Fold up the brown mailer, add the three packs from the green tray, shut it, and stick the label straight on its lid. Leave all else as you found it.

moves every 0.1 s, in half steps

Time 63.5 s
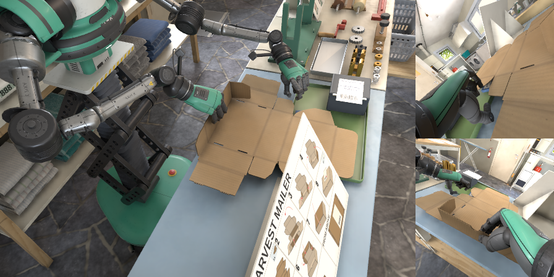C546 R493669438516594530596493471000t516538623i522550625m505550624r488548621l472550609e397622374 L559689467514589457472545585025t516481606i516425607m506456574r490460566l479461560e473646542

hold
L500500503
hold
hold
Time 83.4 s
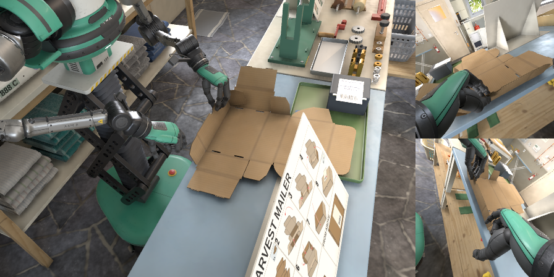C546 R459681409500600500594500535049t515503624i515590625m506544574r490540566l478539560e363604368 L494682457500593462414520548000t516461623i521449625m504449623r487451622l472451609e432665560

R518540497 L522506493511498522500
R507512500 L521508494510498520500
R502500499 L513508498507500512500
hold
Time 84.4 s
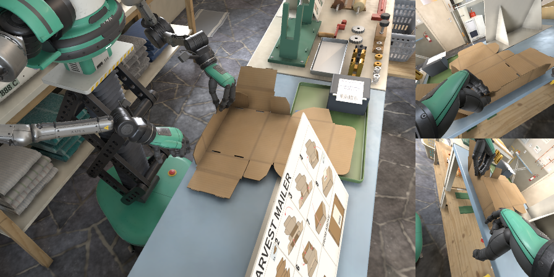C546 R460685409500600500593500536049t515503624i515590625m506544574r490540566l478539560e366607368 L497681456490594467413508549000t516461623i521449625m504449623r488451621l472451609e439664554

hold
hold
hold
R516498488501504502500
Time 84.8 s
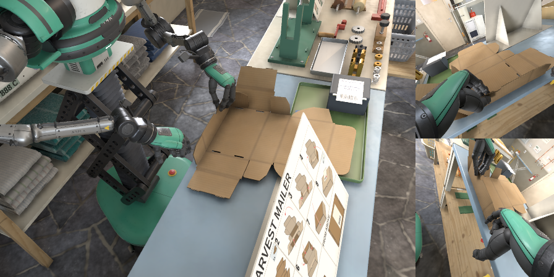C546 R461685409500600500594500535049t515503624i515590625m506544574r490540566l478539560e366607368 L497681456490594467413508549000t516461623i521449625m504449623r488451621l472451609e439664554

R530498477501506502500
R534498479500508500500
R533496487498508501500
R538494494498508501500e532504499
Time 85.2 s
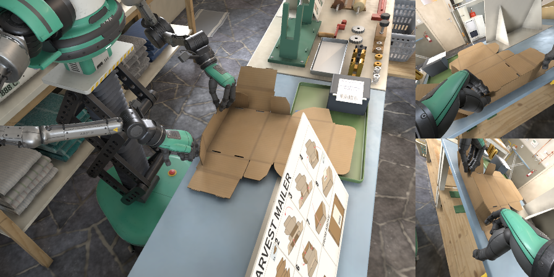C546 R468684405499600500595501530049t515503624i515589625m506544574r490540566l478539560e370608367 L497681456490594467413508549000t516461623i521449625m504449623r488451621l472451609e439664554

R542494499499510498500
R543494507499510498500
R544494515500510500500i499502500
R541494524500512500500
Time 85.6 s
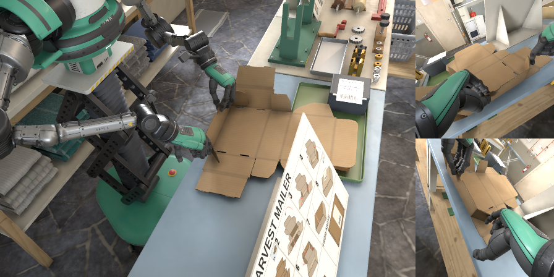C546 R477682407500600500598500522049t515503624i515589626m506544574r490540566l478539560e378610368 L497682456490594467413508548000t516461623i521448625m504450623r488452621l472451609e439664554

R537496532500512500500
R531498537500510500500i500502500
R524498542499510498500
R517498545499510498500
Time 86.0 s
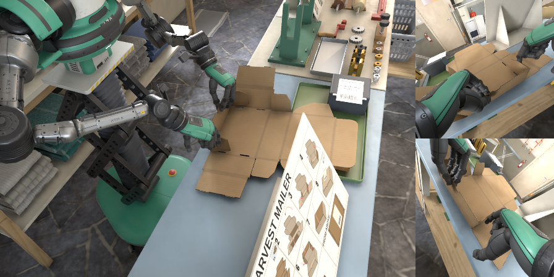C546 R483682415500600500599500514049t515503625i514591626m506544574r490540566l478539560e386615370 L497682456490594467413508548000t516461623i521448625m504450623r488452621l472451609e439664554

R509498548500510500500
R501500547500510500500
R494500542500508500500i501501499e520508507
R489500536
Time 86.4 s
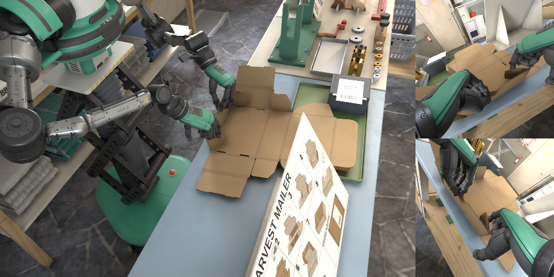C546 R483682425500600500600500507050t515503625i514591625m506544574r490540566l478539560e391618371 L497682456490594467413508548000t516461623i521449625m504450623r488452621l472451609e439665554

R486502531
R485502524
R488502514i501499501
R492502509 Lt501469484i498521490m501506497r500504498
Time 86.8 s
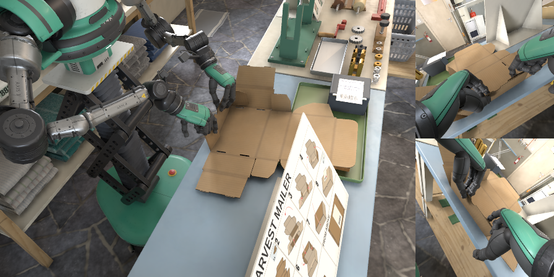C546 R480682429500600500600500507050t515503625i515593625m506544574r490540566l478539560e392619372 L497682456490594467413508548000t516461623i521449625m504450623r488452621l472451609e439665554

R495500506i501498501
R500494503i501496501
R503488498i502495501
R508474491i502494501
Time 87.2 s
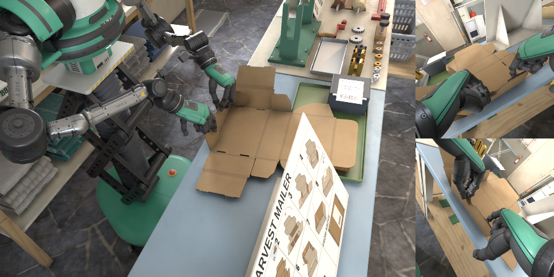C546 R480680429500600500600500507050t515503625i515592626m506544574r490540566l478539560e392618372 L497682456490594467413508548000t516461623i520449625m504450623r487452621l472451609e439665555

R511460484i501495500
R511448479
R510444477
R505464486i499501500
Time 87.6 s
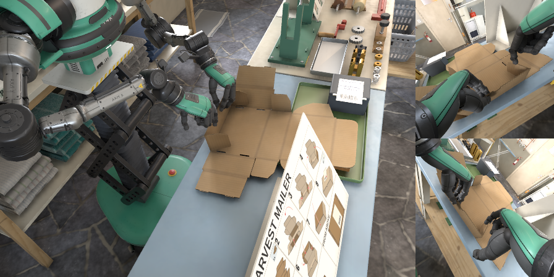C546 R482669425500600500600500507048t515503625i516588625m506544574r490540566l478539560e391614370 L497682456490594467413508548000t516461623i520449625m504450623r487452621l472451609e439665555

R502488496i499502500
Ri499502500
hold
Ri500501500
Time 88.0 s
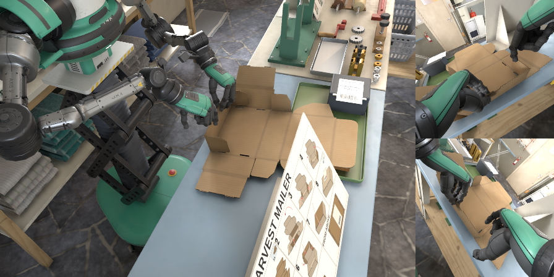C546 R482669425500600500600500507049t515503625i515590626m506544574r490540566l478539560e390613370 L497682456490594467413508548000t516461623i520449625m504450623r487452621l472451609e439665554

R516504488500498497500t500502497i500496492
R544514462503490488500t500508491i500490484
R563520444505484481500t501512483i501489483
R570522437507482480500i501492489e503498500
